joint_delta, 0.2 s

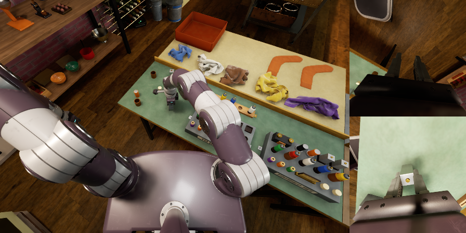R joints -25 68 18 55 0 38 109, 521 27 52, 1 1 -100, 100 9 1, 30. L joints 52 11 37 104 0 29 -52, 265 453 227, 0 0 -100, 0 100 0, 34. Torso joints 809. Base. Head 0 62. Camera 7 2 866, 47 0 -88, 0 -100 0

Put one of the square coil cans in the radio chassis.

R501491501506500501497490 B500500500 E500500
